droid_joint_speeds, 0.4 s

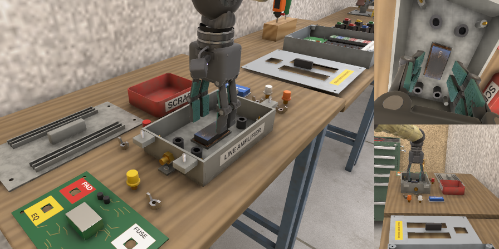R joints 132 45 53 110 -64 -77 -25, 684 -209 59, 0 0 -100, 98 -21 0, 54. Torso joints 453. Camera 466 253 352, 44 -73 -52, -86 -51 -1

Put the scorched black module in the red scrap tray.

[-0.07, 0.01, -0.01, 0.03, -0.07, 0.06, 0.03, 0.51, 0.003]
